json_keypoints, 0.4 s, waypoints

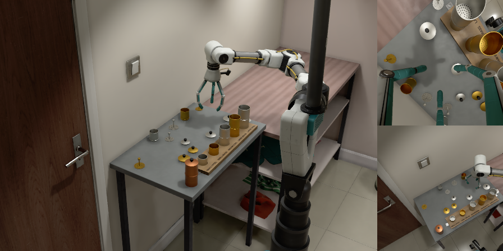R 563 -310 131, 4 1 -100, -33 94 0, 76, tips 0 -44 199, 39 23 200, -39 22 200. Base. Camera -366 1523 1223, 43 -75 -51, -87 -50 0
{"arm": {"points": [559.2, -310.8, 250.6, 579.5, -355.3, 130.9, 547.3, -264.5, 130.5], "thumb": [0.0, -44.0, 199.1], "index": [38.7, 22.8, 199.9], "middle": [-39.0, 22.1, 199.5]}, "base": [0.0, 0.0, 0.000]}

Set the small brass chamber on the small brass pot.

{"arm": {"points": [708.6, -328.1, 196.1, 737.2, -374.7, 78.8, 704.9, -283.4, 74.7], "index": [39.0, 22.9, 200.0], "middle": [-39.1, 22.1, 199.5]}, "base": [0.1, 0.1, 0.000]}
